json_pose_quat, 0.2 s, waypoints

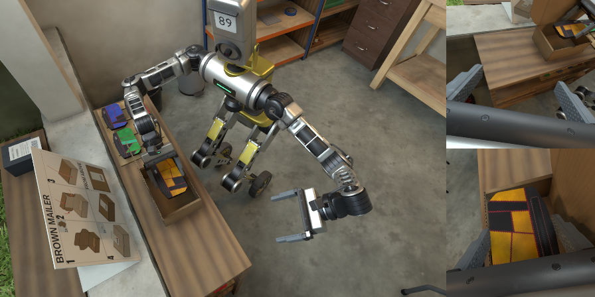R 502 82 856, 20 65 -74, 95 -31 0, 91. L 410 469 971, 55 -61 -58, -74 -67 0, 110. Base. Camera 722 517 1681, -45 -37 -81, -66 75 2
{"right": {"position": [0.502, 0.082, 0.856], "rotation": [0.216, -0.753, -0.548, -0.293], "gripper": 0.091}, "left": {"position": [0.410, 0.469, 0.971], "rotation": [0.187, 0.812, -0.360, 0.421], "gripper": 0.110}, "base": [0.000, 0.000, 0.000]}

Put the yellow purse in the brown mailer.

{"right": {"position": [0.506, 0.090, 0.855], "rotation": [0.212, -0.754, -0.545, -0.299], "gripper": 0.078}, "left": {"position": [0.409, 0.469, 0.971], "rotation": [0.192, 0.810, -0.357, 0.425]}, "base": [0.000, 0.000, -0.001]}
